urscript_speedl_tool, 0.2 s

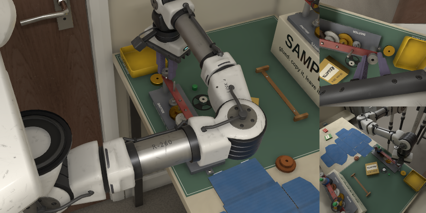R 27 821 881, 1 100 0, -76 1 65, 24. Base. Camera 908, 1 74 68, 100 -1 0

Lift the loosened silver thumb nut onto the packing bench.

speedl(in_tool([0.000, 0.000, 0.000, 0.00, 0.00, -0.02]), a=5)
rq_move(220)
set_base([0.000, 0.000, 0.00])
